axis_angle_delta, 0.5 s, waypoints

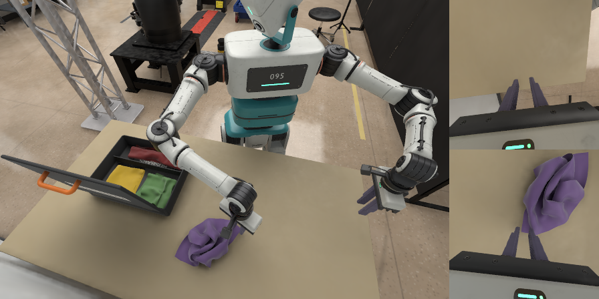R 534 -175 35, 1 0 -100, -70 -71 0, 25. L 522 270 82, 0 0 -100, -93 36 0, 30. Base. Camera 746 -230 780, -61 4 -79, 10 99 -2

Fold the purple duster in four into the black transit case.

right position: -0.2 -0.5 -1.9; rotation: 0.02 -0.02 1.00 1.3
left position: 0.0 0.0 0.0
base: 0.0 0.0 0.0
